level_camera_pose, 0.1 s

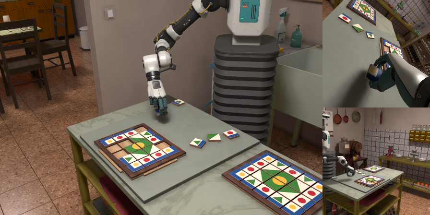R -23 672 1328, 1 100 1, 24 0 -97, 46, tips 15 17 124, 24 78 126, 6 78 125, -10 43 56, -22 42 51. Base. Camera 751, -1 45 90, 100 3 0
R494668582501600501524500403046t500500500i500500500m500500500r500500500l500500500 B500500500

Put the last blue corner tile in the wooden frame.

R490668578500600500506500400031t501512498i499494500m500494499l501499501
